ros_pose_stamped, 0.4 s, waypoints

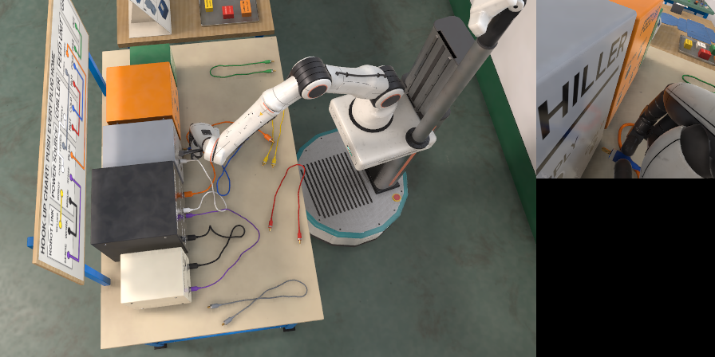R 745 -134 45, 31 -7 -95, -18 -98 1, 0, tips 26 51 155, 26 79 157, 9 64 89, -14 61 79, -32 60 72. Base. Camera 763 695 1683, -15 -35 -93, -94 33 3
pose: {position: {x: 0.7453, y: -0.1340, z: 0.0449}, orientation: {x: 0.983, y: -0.089, z: 0.161, w: 0.019}}
gripper: {position: 0.0000}
thumb: {thumb_x: 0.0256, thumb_y: 0.0510, thumb_z: 0.1551}
index: {index_x: 0.0259, index_y: 0.0791, index_z: 0.1569}
middle: {middle_x: 0.0093, middle_y: 0.0645, middle_z: 0.0885}
ring: {ring_x: -0.0142, ring_y: 0.0614, ring_z: 0.0793}
little: {little_x: -0.0317, little_y: 0.0599, little_z: 0.0719}
base: {forward: 0.0000, left: 0.0000, turn_left: 0.000}

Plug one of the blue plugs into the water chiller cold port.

pose: {position: {x: 0.7604, y: -0.1365, z: 0.0449}, orientation: {x: 0.983, y: -0.087, z: 0.162, w: 0.019}}
thumb: {thumb_x: 0.0280, thumb_y: 0.0713, thumb_z: 0.1450}
index: {index_x: 0.0299, index_y: 0.0599, index_z: 0.1453}
middle: {middle_x: 0.0094, middle_y: 0.0644, middle_z: 0.0882}
ring: {ring_x: -0.0148, ring_y: 0.0615, ring_z: 0.0792}
little: {little_x: -0.0311, little_y: 0.0599, little_z: 0.0721}
base: {forward: 0.0002, left: 0.0000, turn_left: 0.000}
